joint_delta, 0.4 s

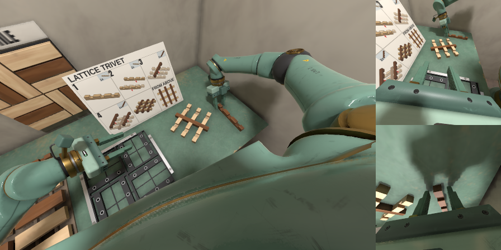R joints 75 44 -97 64 -123 108 -22, 446 -382 23, -42 -5 -91, 12 -99 0, 42. L joints 12 53 -31 133 -117 47 -52, 359 96 172, 30 -85 -44, -95 -26 -14, 46. Torso joints 368. Base. Camera 116 -29 568, 45 -22 -86, -43 -90 0

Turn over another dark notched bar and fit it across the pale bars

R494495502491500492501460 L500500500500500500499500 B500500500
